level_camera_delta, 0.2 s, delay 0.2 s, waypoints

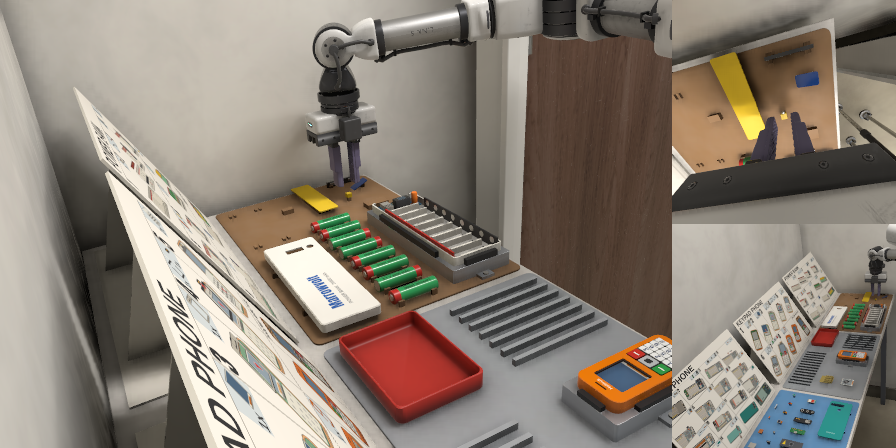R -18 361 952, 0 100 0, 91 0 42, 20. Base. Camera 405, -4 43 90, 99 10 0

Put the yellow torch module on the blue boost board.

R500520498 B500500500
